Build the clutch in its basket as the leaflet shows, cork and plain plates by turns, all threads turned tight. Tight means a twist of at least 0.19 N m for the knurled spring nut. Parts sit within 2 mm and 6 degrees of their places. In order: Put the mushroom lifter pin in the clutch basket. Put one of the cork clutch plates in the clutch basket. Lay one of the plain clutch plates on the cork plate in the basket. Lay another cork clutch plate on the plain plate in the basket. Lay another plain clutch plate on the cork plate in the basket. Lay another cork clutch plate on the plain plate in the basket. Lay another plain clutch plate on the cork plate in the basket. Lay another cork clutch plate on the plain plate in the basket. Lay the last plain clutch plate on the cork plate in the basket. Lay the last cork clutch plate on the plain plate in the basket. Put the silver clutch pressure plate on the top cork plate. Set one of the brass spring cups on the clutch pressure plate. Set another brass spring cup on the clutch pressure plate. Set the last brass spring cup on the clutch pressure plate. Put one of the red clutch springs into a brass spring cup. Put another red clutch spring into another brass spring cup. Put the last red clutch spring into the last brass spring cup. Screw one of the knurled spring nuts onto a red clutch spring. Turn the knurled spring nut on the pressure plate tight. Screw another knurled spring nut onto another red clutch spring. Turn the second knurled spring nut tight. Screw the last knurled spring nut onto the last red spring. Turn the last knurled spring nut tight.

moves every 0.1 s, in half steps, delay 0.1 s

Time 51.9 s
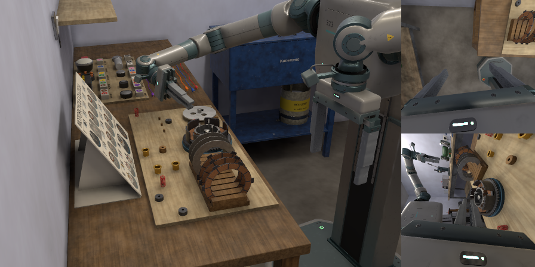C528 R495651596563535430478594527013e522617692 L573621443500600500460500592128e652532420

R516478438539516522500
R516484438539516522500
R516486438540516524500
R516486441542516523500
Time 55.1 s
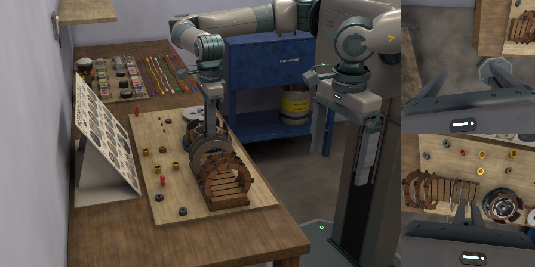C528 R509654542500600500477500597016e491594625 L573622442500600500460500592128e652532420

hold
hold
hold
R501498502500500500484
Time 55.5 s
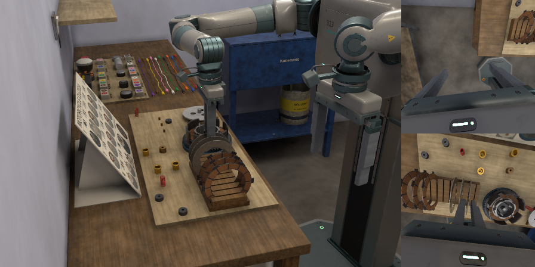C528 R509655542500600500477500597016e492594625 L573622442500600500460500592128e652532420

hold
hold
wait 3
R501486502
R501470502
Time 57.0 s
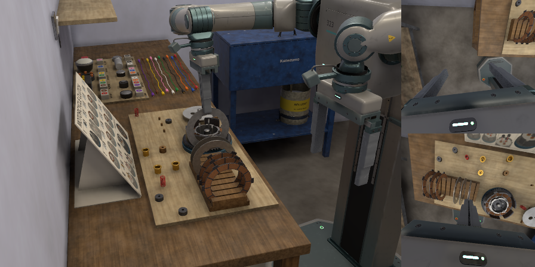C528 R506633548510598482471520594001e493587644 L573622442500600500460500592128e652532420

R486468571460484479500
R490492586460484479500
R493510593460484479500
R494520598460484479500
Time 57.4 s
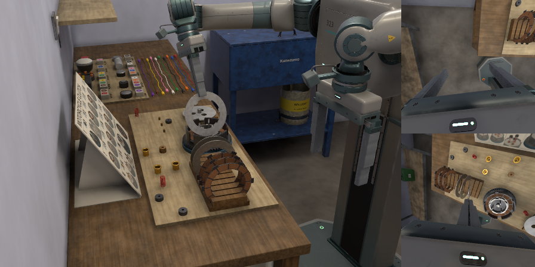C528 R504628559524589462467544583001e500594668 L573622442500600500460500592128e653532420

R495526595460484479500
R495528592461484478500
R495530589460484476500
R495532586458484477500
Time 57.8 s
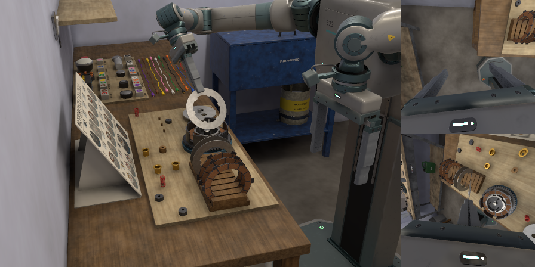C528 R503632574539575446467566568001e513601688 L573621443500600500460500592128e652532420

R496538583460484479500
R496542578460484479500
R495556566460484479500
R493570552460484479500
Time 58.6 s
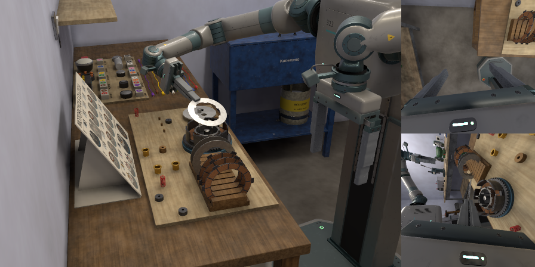C528 R500652594563533430479594526001e523617693 L573621443500600500460500592128e652532420

R500530500
hold
hold
hold
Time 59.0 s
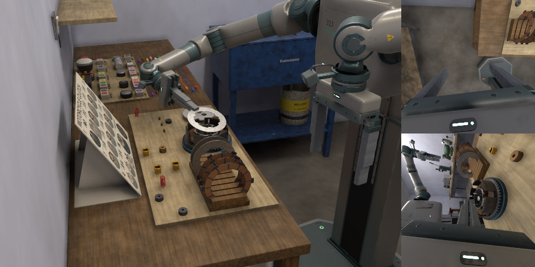C528 R499657594566528430481596520001e522621690 L573621443500600500460500592128e652532420

hold
R501504502
R503512500
R503520500499500498500
R503524500
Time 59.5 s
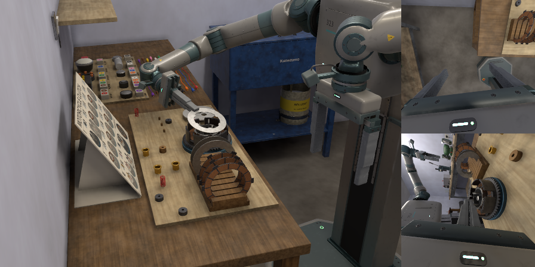C528 R499659594566528430481596520001e522621690 L573621443500600500460500592128e652532420

R503524500
R503524500
R503522500
R503520500
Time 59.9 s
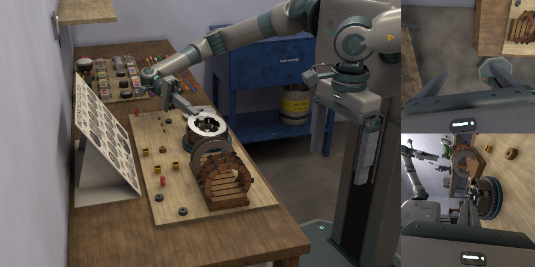C528 R499663594566527430481596520001e523624689 L573621443500600500460500592128e652532420

R501514502
R503506500500500500510
R503500500500500500507
R503498500
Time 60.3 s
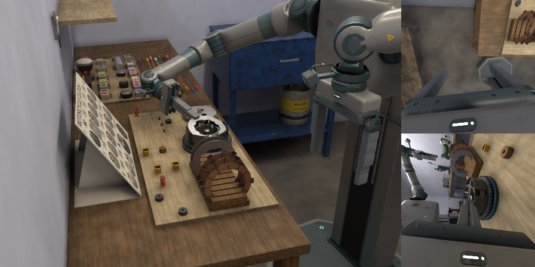C528 R499665594566527430481596520010e523624688 L573621443500600500460500592128e652532420

hold
hold
hold
R494494508
R485488517
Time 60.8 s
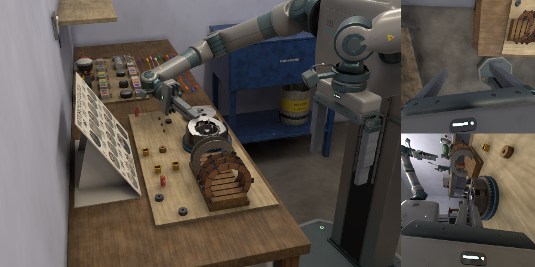C528 R500665594566527430482596520007e523624688 L573621443500600500460500592128e652532420

R479474525
R478458523501500502500
R485430507505502503500
R495410484512504508500
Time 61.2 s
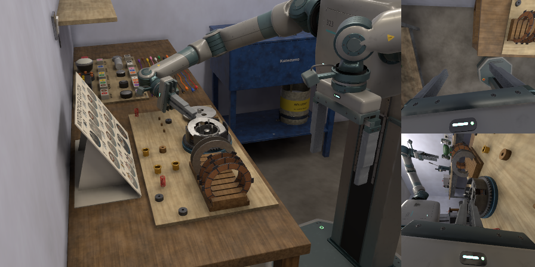C528 R496661598566528430481596520007e522621689 L573621443500600500460500592128e652532420

R508416450521508514500
R518440424532512518509
R525464405538516521500
R528478398540518521500
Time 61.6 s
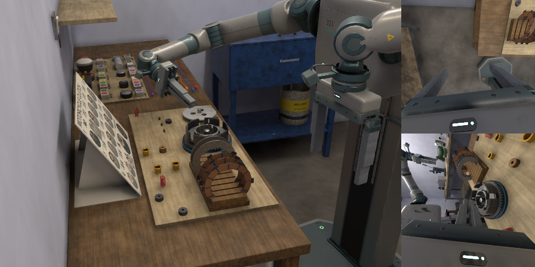C528 R497649590561541432476591534016e520614691 L573621443500600500460500592128e652532420

R528482398540518524500
R528486398540518524500
R526484399540516524500
R528484398542516523500
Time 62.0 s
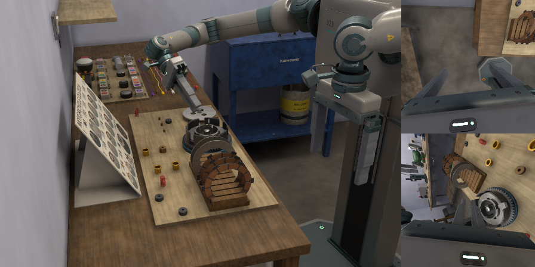C528 R501647573548564439469577556016e513609684 L573621443500600500460500592128e652532420

R526482399542516523500
R526482399540518524500e428458383
R526482402540518524500
R527482403540518524500
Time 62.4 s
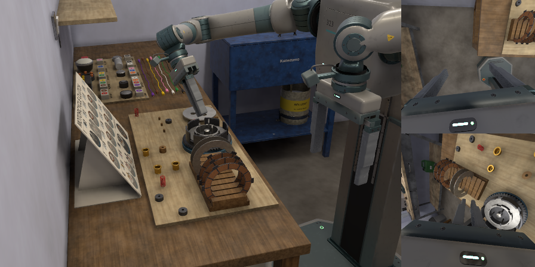C528 R505644556533582453466557575016e501603666 L573622443500600500460500592128e652532420

R527480403542518523500
R527480403542518523500
R525478405542518523500
R527480403540516524500
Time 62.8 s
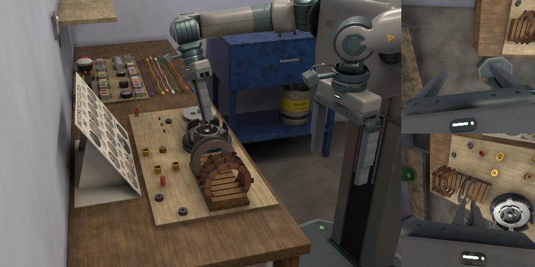C528 R509642540518594471468533589016e492593638 L573622442500600500460500592128e652532420

R529486399540516524500
R531496395536514522500
R532516397530512517500
R530534404521508514500
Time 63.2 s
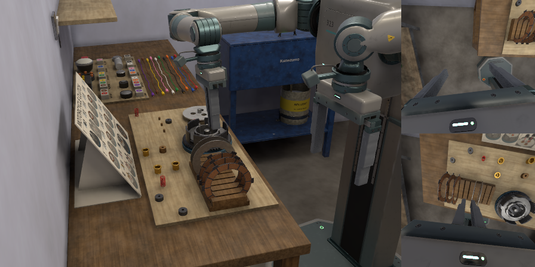C528 R514640523505600493474508596016e492584606 L573622442500600500460500592128e652532420

R523542427512506508500
R515534452
R508522478
hold
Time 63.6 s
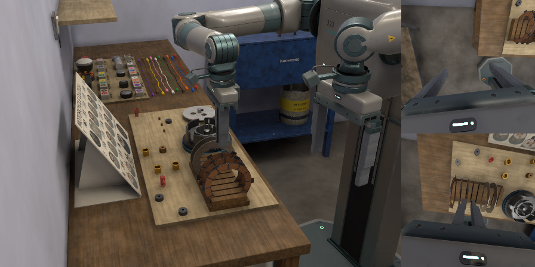C528 R517646510500600501477499597016e496586592 L573622442500600500460500592128e652532420

R503502500
hold
hold
R501506502
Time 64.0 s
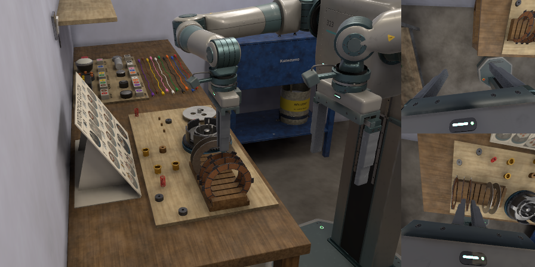C528 R517647510500600500477500597016e496586592 L573622442500600500460500592128e652532420

R500514503
R500526503
R500532503
R501534502
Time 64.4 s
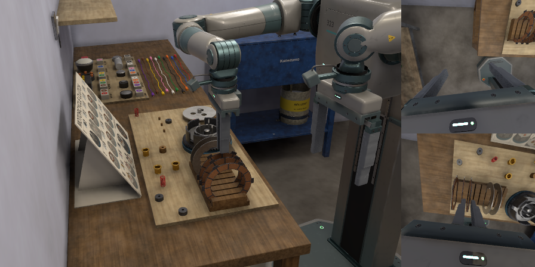C528 R517650510500600500477500597016e496588592 L573622442500600500460500592128e652532420

R501528502
R501518502
hold
hold
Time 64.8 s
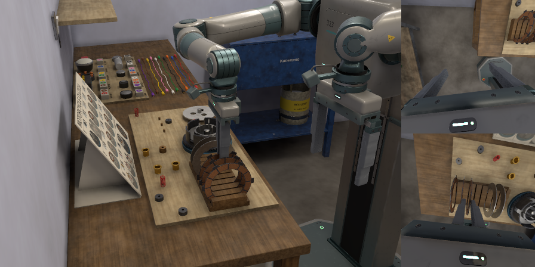C528 R517655509500600500477500597016e496591592 L573622442500600500460500592128e652532420

hold
R501498504500500500484
hold
hold
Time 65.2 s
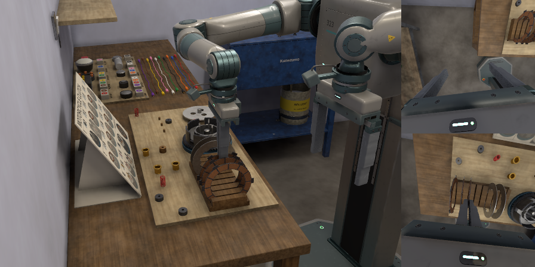C528 R517655510500600500477500597002e496591592 L573622442500600500460500592128e652532420

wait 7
R500486503
R500470503
R500446503
R499428506497498500500
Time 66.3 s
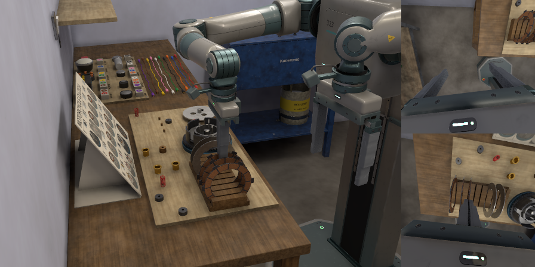C528 R517652510500600500477500597003e496589592 L573622442500600500460500592128e652532420

R497410513491496495500
R491396523481492490500
R485384533472490484500
R479376540466488481500
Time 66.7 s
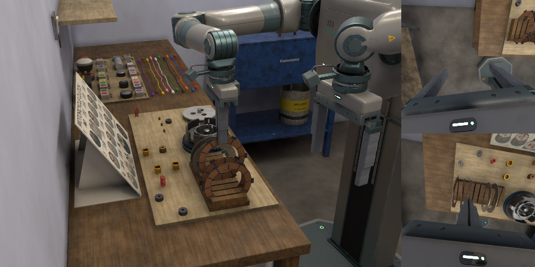C528 R516638511503600494474507596003e494582600 L573622442500600500460500592128e652532420

R478378549462486479500
R477392560461484478500
R477428583462484479500
R479466607464486481500
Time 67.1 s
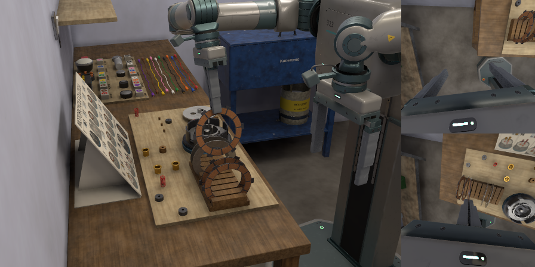C528 R512619519516595474469530590003e491582620 L573622442500600500460500592128e652532420

R480496624466488481500
R482512633466488481500
R485518634468486480500
R484522632468486482500
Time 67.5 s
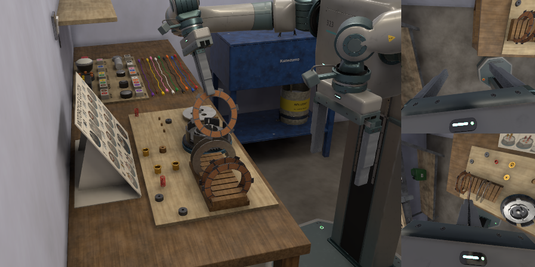C528 R509618539528586457467550580003e494593650 L573622443500600500460500592128e653532420

R482522630468486482500
R482524630468488482500e574546654
R484526632466488481500
R484528629466486481500
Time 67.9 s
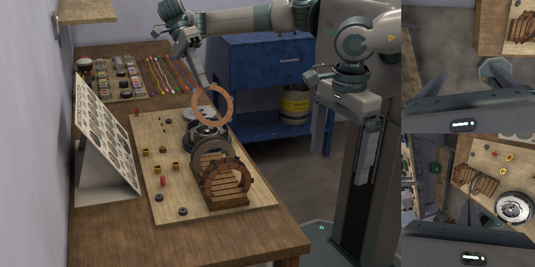C528 R506622560540573445468567566003e506602676 L573621443500600500460500592128e652532420

R484530629465486482500
R484534626464486481500
R483548619464486481500
R483564606464486481500
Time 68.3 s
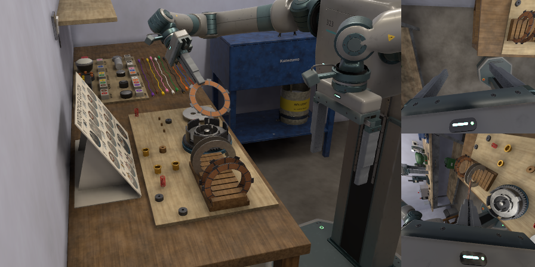C528 R503627581552556435472583549003e519607694 L573621443500600500460500592128e652532420

R485588579466486481500
R486606553468486482500
R490616526473488486500
R493610511477490488500
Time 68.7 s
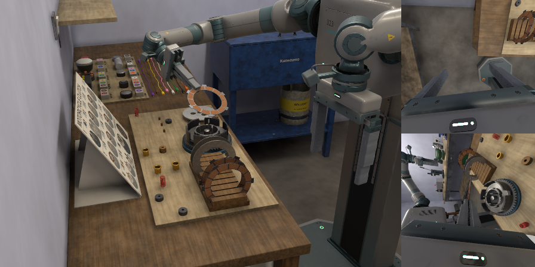C528 R500642594562536430478593529003e524616695 L573621443500600500460500592128e652532420

R497586503484492493500
R500560500488496494500
R502532499
hold
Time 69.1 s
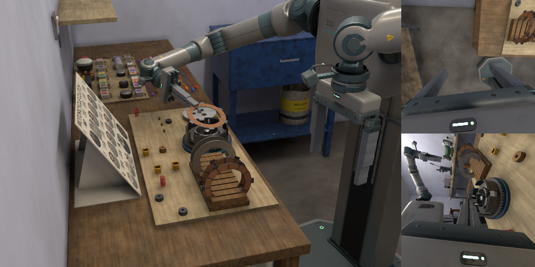C528 R499656595566526430482596519003e524624690 L573621443500600500460500592128e652532420

hold
hold
hold
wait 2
R502498499
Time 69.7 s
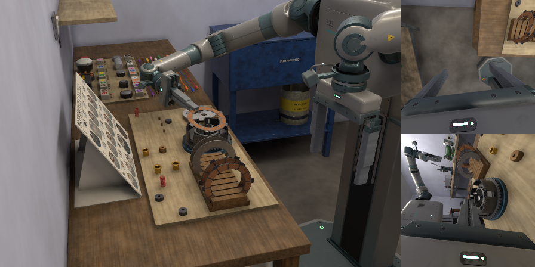C528 R499657595566526429482597519003e524625689 L573621443500600500460500592128e652532420

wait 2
R502504499500498500500
R503512500
R503520500
R503524500
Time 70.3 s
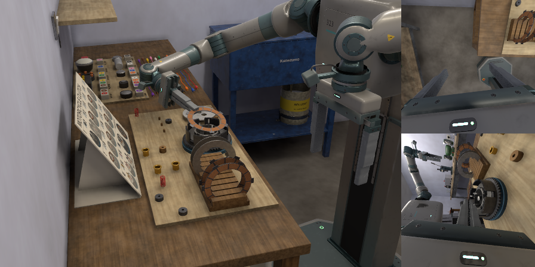C528 R499658594567526430482597519003e524626688 L573621443500600500460500592128e652532420

R503526500
R503526500
R503524500
R503520500
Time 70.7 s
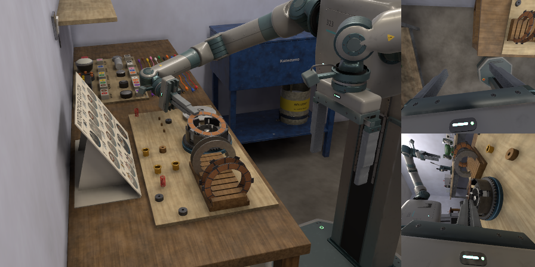C528 R499663594567526430482597519003e524628687 L573621443500600500460500592128e652532420

R503514500
R503506500500500500510
R501500502500500500507
hold
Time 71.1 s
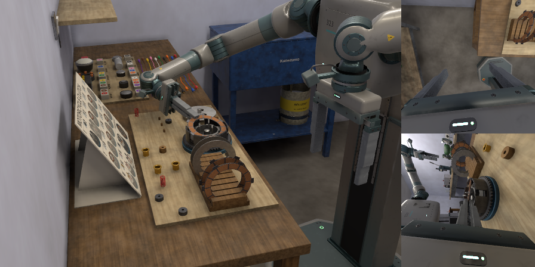C528 R499665594567526430482597518012e524628687 L573621443500600500460500592128e652532420

hold
hold
hold
R494496508
R485490517
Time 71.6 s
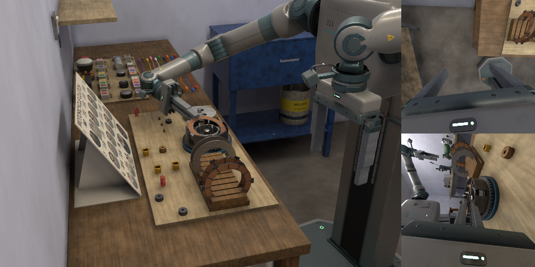C528 R499665595567526430482597519009e524628687 L573621443500600500460500592128e652532420

R478476523
R478458523
R485430510505502503500
R494410492513504507500
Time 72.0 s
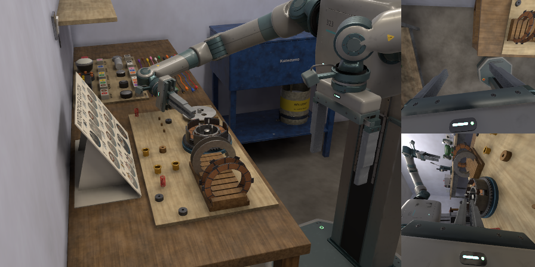C528 R495660598566526430482596519010e523625687 L573621443500600500460500592128e652532420

R505416468524510514500
R512440449532512518506
R518466436538516521500
R518478431539516522500
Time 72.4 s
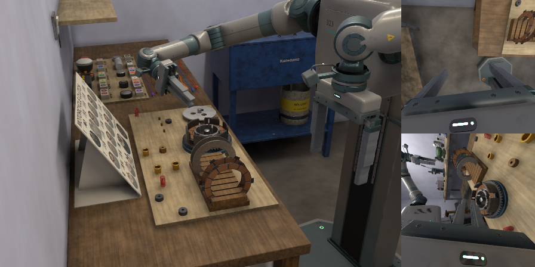C528 R496649591560543432475590536016e521617691 L573621443500600500460500592128e652532420

R518484431540518524500
R518486431540516524500e467462478
R517486432540516524500
R517484432539516522500
